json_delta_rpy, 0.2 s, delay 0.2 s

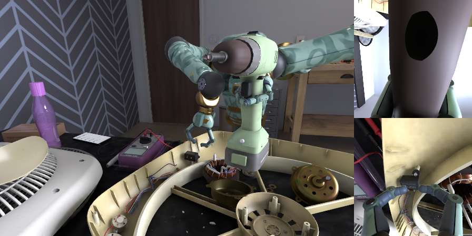R 418 122 68, 18 -14 -97, -35 92 -20, 14, tips 0 -13 84, 0 12 84. L 488 310 236, 92 27 -27, -28 96 -1, 0, tips 0 7 91, 0 4 95. Camera 787 506 323, -59 -75 -31, -77 63 -5

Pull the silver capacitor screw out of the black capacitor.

{}
